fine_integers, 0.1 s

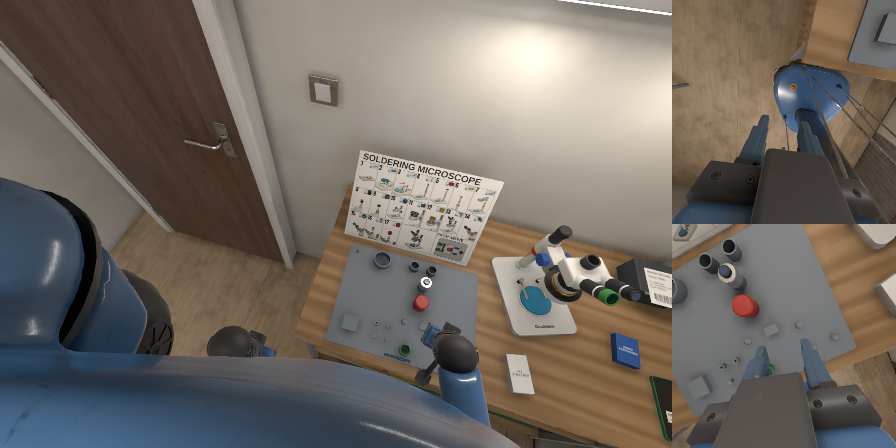R 326 -188 109, 36 -7 -93, -24 -97 -2, 47. L 137 223 148, 5 0 -100, 0 -100 0, 42. Base. Camera 95 21 942, 49 15 -86, 30 -95 0
32617,-18764,10904,30350,-3681,5837,4678,13735,22324,14772,-31397,55,-808,4207,0,0,0

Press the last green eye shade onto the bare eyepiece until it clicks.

30306,-15019,8386,30425,-3605,5539,4678,13741,22312,14769,-31379,79,-835,4207,-3,-1,-1
